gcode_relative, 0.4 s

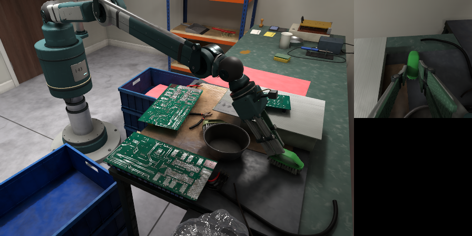R 1417 -311 835, 65 -8 -75, -12 -99 0, 34. Camera 1424 -1038 1412, -39 71 -58, 88 47 0

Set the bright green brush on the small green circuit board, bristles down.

G91 G1 X-0.3 Y0.4 Z66.1 A-0.1 B-0.2 C0.3 S14.1
